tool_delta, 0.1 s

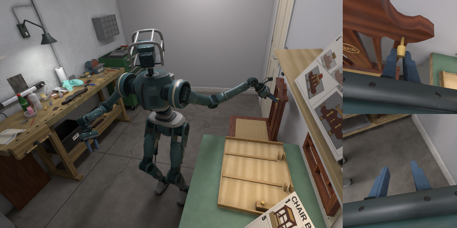R -599 817 924, 32 75 -58, -56 -35 -75, 41. L 656 696 1155, 75 61 -26, -32 -1 -95, 13. Base. Camera 1713, -6 54 84, 99 10 0

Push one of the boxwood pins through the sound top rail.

L504500505500500500487 B500500500
